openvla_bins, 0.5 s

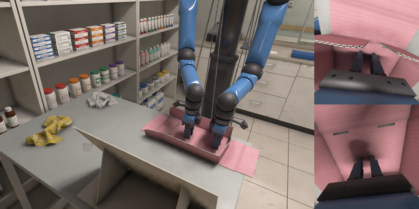R 151 143 976, -5 87 49, 50 -41 77, 24. L 268 181 920, -5 87 50, -50 41 -76, 26. Base. Camera 1439, 4 -87 -50

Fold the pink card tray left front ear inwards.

117 96 106 128 134 132 24 128 130 130 128 128 128 69 128 128 128
